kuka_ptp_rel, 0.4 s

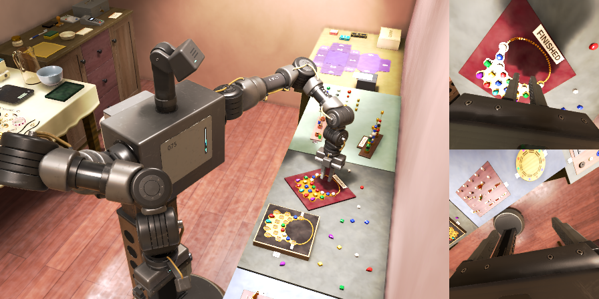R joints -25 140 34 112 -69 39 146, 446 -382 404, 0 0 -100, 0 -100 0, 110. L joints 92 85 -117 102 -64 -2 22, 337 582 59, 0 -5 -100, 99 11 0, 21. Torso joints 831. Camera 898 -715 1206, -52 61 -60, 75 66 0

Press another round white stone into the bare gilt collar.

L: PTP_REL {A1 -3.84, A2 -2.88, A3 0.95, A4 -19.68, A5 2.17, A6 7.43, A7 2.21}
